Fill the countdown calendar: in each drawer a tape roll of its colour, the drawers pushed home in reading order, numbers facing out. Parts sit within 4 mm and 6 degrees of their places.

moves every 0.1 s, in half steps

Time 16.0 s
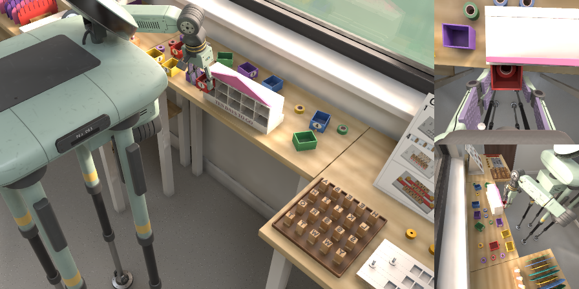C545 R492713533512598514576500435049e398672542

R506496509498504503500
hold
hold
hold
R500500500500500500508
hold
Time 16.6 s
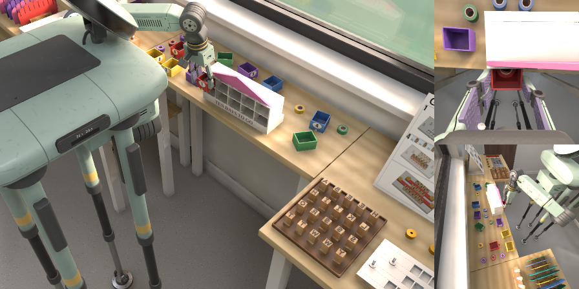C545 R493713534511599513575500434049e399672543

hold
hold
R493500492
R484500481
R474500471
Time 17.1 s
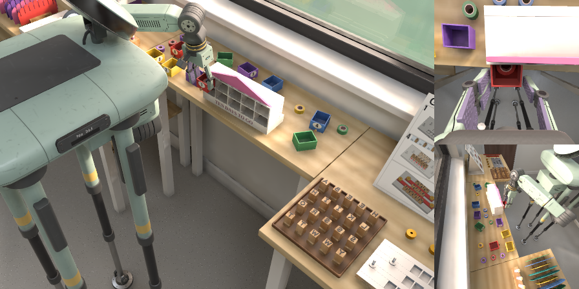C545 R491713532511599513575500434058e398672542

R469498464e474500481
R476500465
R494500471500500500500
R512500481
R523500490
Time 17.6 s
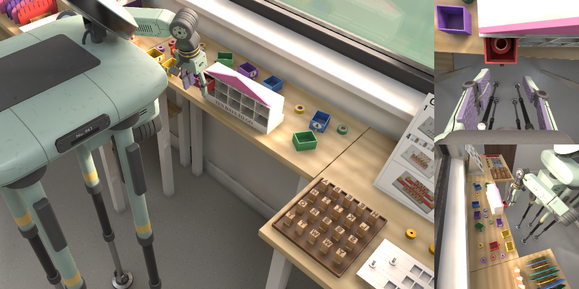C545 R488712524512598513575500434057e395670540

R526500502
R527500518
R527500528
R524500531e528516526
R521500526e530524530
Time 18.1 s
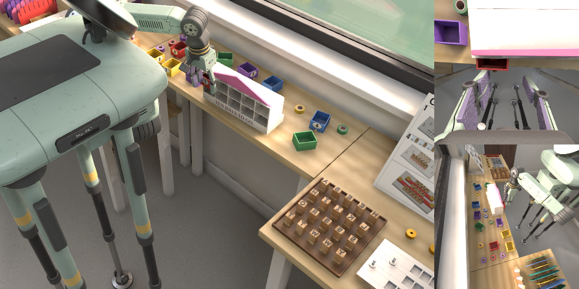C545 R495712528511599513575500434057e402670544

R515500516e518514519
R510500510
hold
hold
hold
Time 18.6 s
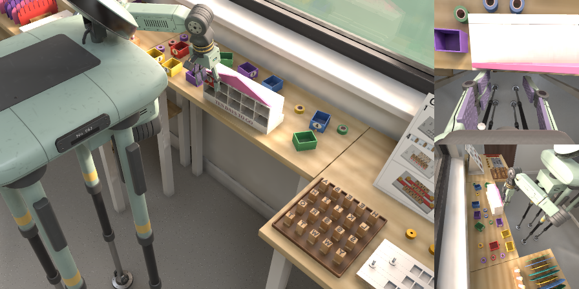C545 R497712531512598513575500434057e405672547

R491498496
R480496493
R468486503
R459476522499498502495
R458468553498498503500
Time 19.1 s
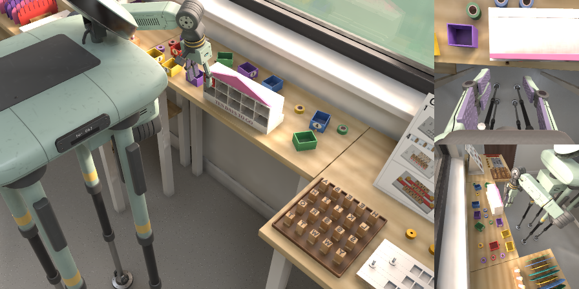C545 R489708534511599513575500434056e399674544

R462466584495500504500e471516486
R471478606494498505500e475490476
R478492616496498505500e491490488
R488510619498498506500e509508512
R496526625496498505500e524520525
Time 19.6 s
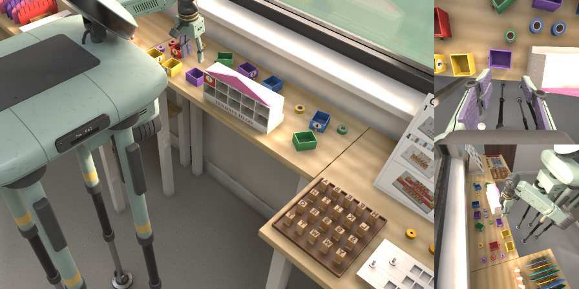C545 R483706564507599507576499435052e395676543

R505534626496498505500e533522532
R510536623499500504500e542516534
R513536622499500504500
R516536622498498503500
R515536626498498503500
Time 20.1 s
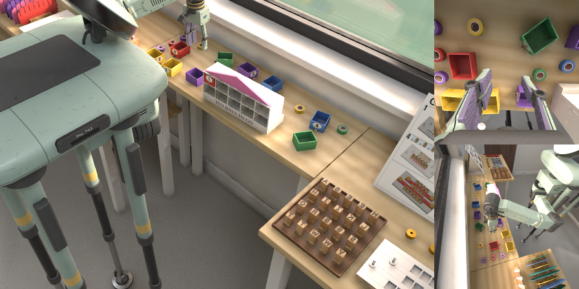C545 R486716598503600502577499436052e408682552

R513536622499498504500
R511532608499498504500
R509528594499498504500
R506520569
R503512540
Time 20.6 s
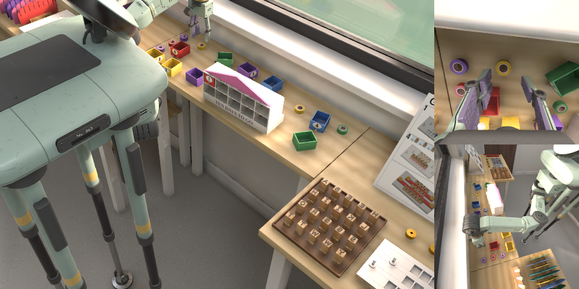C545 R488723622500600499578499437052e426685560

R501504518
hold
R502500501502500501500
R502500501
hold
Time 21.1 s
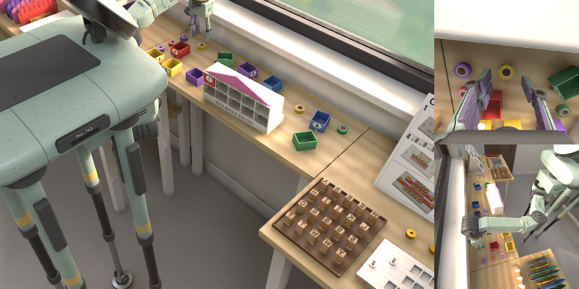C545 R488723624500600500578500437052e428685560

R500502500500500500494
R500510500
R502522501
R502534501
R502540501
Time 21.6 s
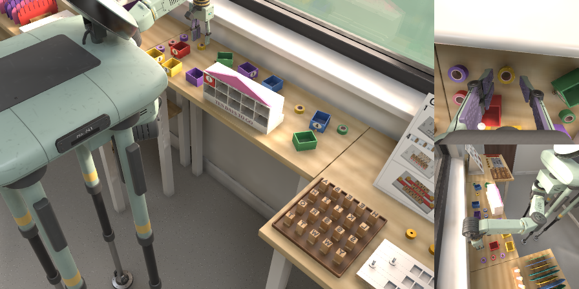C545 R488728624500600500578500437046e427687561

R499532502
R499520502
R500510500
hold
hold
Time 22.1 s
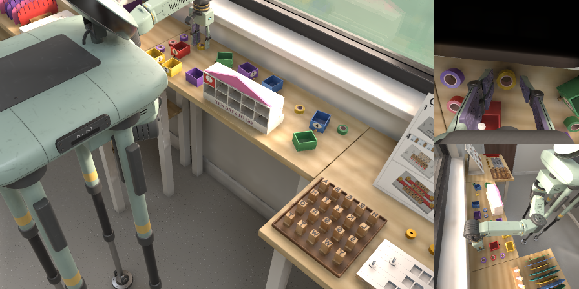C545 R488733624500600500578500437046e426690561

R500498500500500500486
hold
hold
hold
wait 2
R500498500
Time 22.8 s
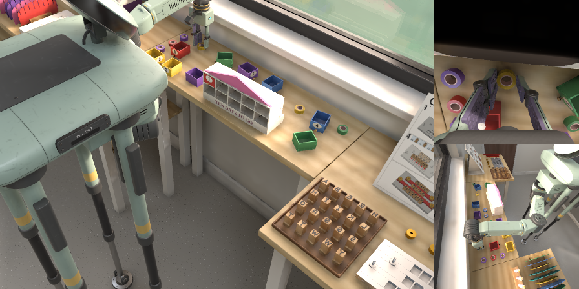C545 R488732624500600500578500437034e426690561

R500488500
R498476499
R493462490
R485454476
R472456457
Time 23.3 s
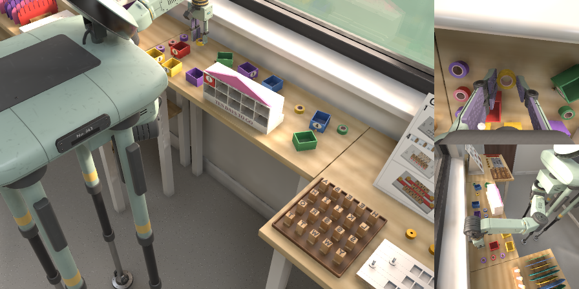C545 R486725621500600500578500437034e424686560

R458468439
R448484423500498500500
R442494411
R440500407e406480445
R440502410e414472438
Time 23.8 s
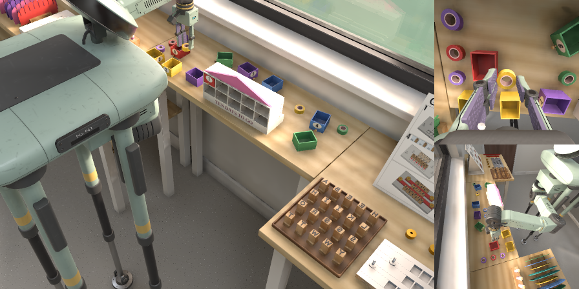C545 R472720600500600502578501438034e401682549

R445502416496498499500
R454500431
R467500450
R480500470
R491502486
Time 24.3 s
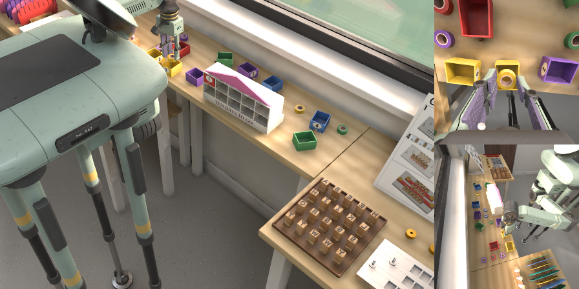C545 R461720584500600500579500439034e387681538

hold
hold
R500500500
hold
R500504500500498500500
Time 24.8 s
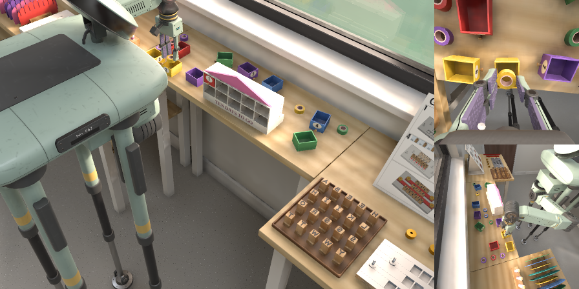C545 R461721583500600500579500439034e386682537

R500508497
R500516497
R501522498
R503520500
R500512500
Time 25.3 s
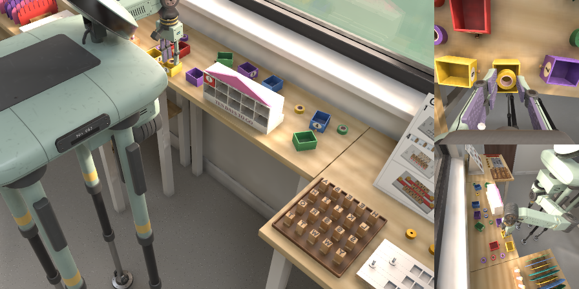C545 R461725583500600500579500439034e386684538

R500506500
R500502500500500500524
hold
hold
hold
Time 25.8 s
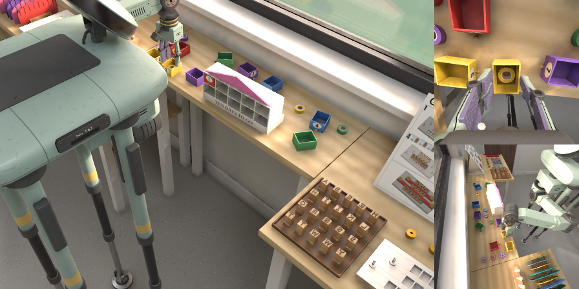C545 R461726583500600500579500439048e385684538

hold
hold
R500500500502500501504
R498500496504500498500
R493502492506500495500
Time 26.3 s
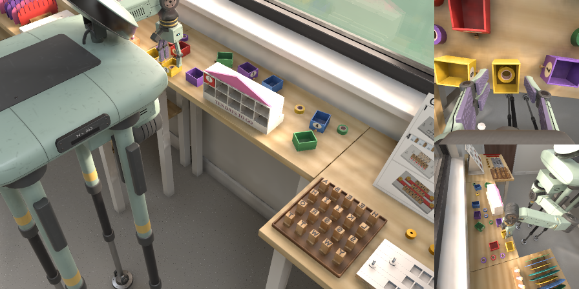C545 R461726583501600501579500439062e385684537

R487504488509500492500
R486508482512500491500
R488516483510500493500
R491522488508500493500
R495520494
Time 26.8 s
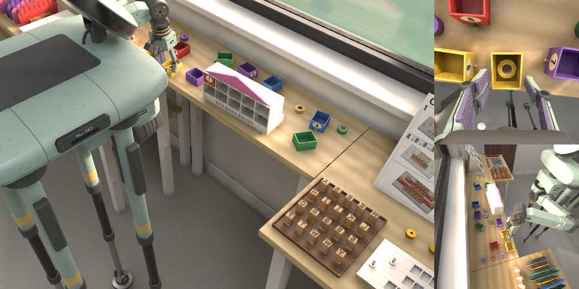C545 R458729579508599510579500439062e377689530

R498514496501500498500
hold
R498502499
R500500500500500500485
R500500500
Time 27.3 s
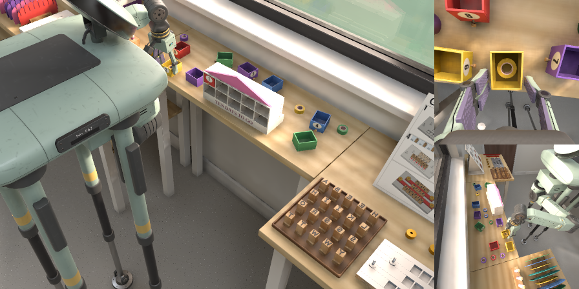C545 R458731578508599511579500439061e376691529

hold
hold
hold
hold
R500498500
R500490500
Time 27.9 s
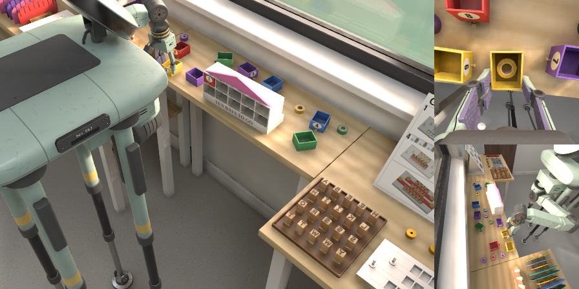C545 R458731578508599511579500439049e376691529

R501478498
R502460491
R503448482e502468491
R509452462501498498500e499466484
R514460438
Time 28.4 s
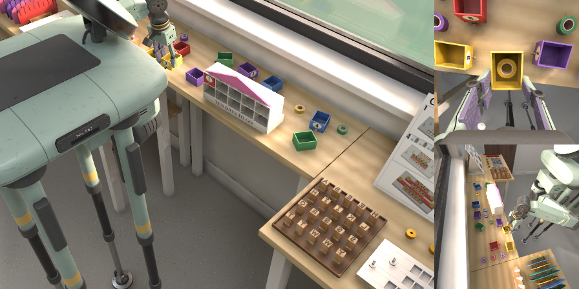C545 R459720574509599511580500440049e376684527

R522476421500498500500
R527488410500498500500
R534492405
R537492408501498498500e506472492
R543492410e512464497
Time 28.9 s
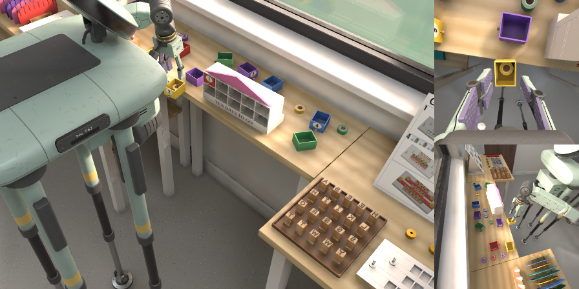C545 R468716547509599514581501442050e375678523

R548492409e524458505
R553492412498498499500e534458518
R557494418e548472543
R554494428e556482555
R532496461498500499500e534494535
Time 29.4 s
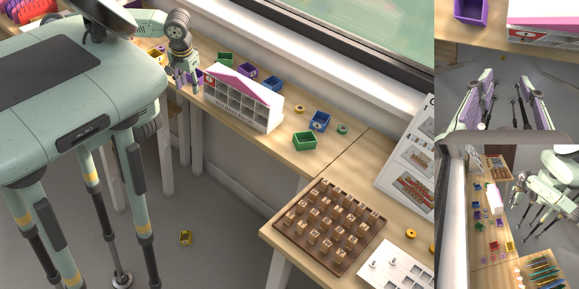C545 R481714526509599514582501443047e386668530

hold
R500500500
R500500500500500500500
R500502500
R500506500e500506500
